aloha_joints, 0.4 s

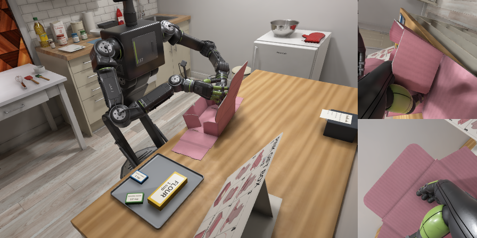R joints 40 23 -61 113 160 54 -30, 540 43 1043, 52 85 -10, 85 -53 -2, 88, tips 15 -5 124, 21 99 126, 4 97 125, -12 97 121, -28 99 105. L joints 40 52 -57 106 79 -37 -71, 492 137 866, 59 -12 -80, 9 99 -9, 0, tips 14 -43 123, 20 -56 126, 4 -54 125, -13 -51 122, -28 -52 109. Torso joints 434. Base. Camera 1023 -829 1519, -56 62 -55, 78 63 -7
[0.690, 0.913, -0.992, 1.848, 1.384, -0.638, -1.239, 0.00, 0.014, -0.043, 0.123, 0.020, -0.056, 0.126, 0.004, -0.054, 0.125, -0.013, -0.051, 0.122, -0.028, -0.052, 0.109, 0.695, 0.406, -1.058, 1.967, 2.790, 0.936, -0.530, 0.92, 0.015, -0.005, 0.124, 0.021, 0.099, 0.126, 0.004, 0.097, 0.125, -0.012, 0.097, 0.121, -0.028, 0.099, 0.105, 0.434, 0.000, 0.000, 0.000]

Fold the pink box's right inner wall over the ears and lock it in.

[0.685, 0.905, -0.999, 1.827, 1.395, -0.644, -1.250, 0.00, 0.020, -0.072, 0.108, 0.019, -0.034, 0.116, 0.005, -0.045, 0.121, -0.012, -0.046, 0.119, -0.027, -0.050, 0.108, 0.590, 0.517, -1.074, 2.113, 2.632, 0.936, -0.528, 0.93, 0.015, -0.005, 0.124, 0.021, 0.098, 0.125, 0.004, 0.100, 0.125, -0.013, 0.101, 0.121, -0.028, 0.098, 0.106, 0.434, 0.000, 0.000, 0.000]
